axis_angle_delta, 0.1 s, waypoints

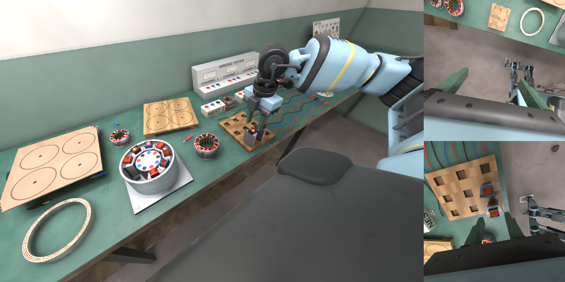R 417 -398 128, 0 0 -100, -100 2 0, 44. L 279 432 434, 0 0 -100, 0 -100 0, 110. Base. Head -36 48. Camera 193 -46 463, 54 -39 -74, -59 -81 0

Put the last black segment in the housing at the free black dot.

right position: 0.0 0.0 -2.5; rotation: -0.11 -0.38 0.92 0.1
left position: 0.0 0.0 0.0; rotation: -0.21 0.98 -0.08 0.2
base: 0.0 0.0 0.0
head: 0.5 -0.4
